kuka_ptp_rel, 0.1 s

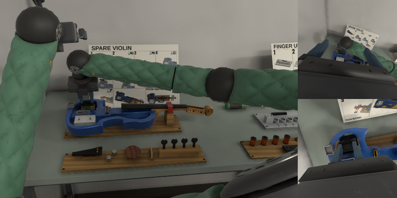R joints 71 -6 -67 49 -142 89 72, 1007 190 960, 35 -15 -93, -37 -93 1, 31. L joints 39 38 -9 123 -132 75 16, 806 291 1284, 85 -39 -36, -40 -92 6, 110. Torso joints 741. Base. Camera 16 451 1503, 77 -43 -47, -48 -88 1

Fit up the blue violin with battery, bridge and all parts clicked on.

R: PTP_REL {A1 -0.02, A2 -0.01, A3 -0.10, A4 0.04, A5 -0.34, A6 -0.14, A7 0.64}
R: GRIP(0.3)
